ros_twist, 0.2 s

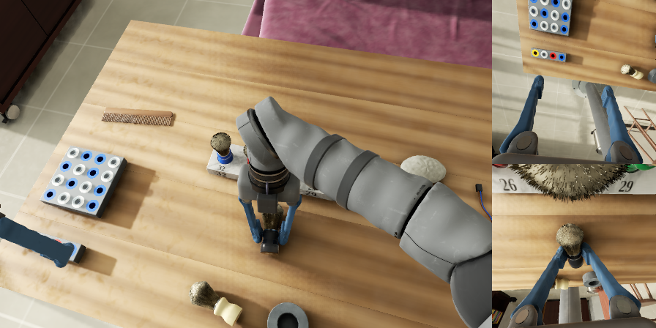R 517 -276 25, -30 9 -95, -29 -96 0, 30. L 518 81 223, 0 0 -100, -46 -89 0, 124. Camera 298 -256 718, 48 0 -88, -18 -98 -10

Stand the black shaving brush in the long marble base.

right_twist: {linear: {x: 0.000, y: 0.000, z: 0.083}, angular: {x: 0.00, y: 0.00, z: 0.00}}
right_gripper: {position: 0.000}
left_twist: {linear: {x: 0.000, y: 0.000, z: 0.000}, angular: {x: 0.00, y: 0.00, z: 0.00}}
left_gripper: {position: 0.124}
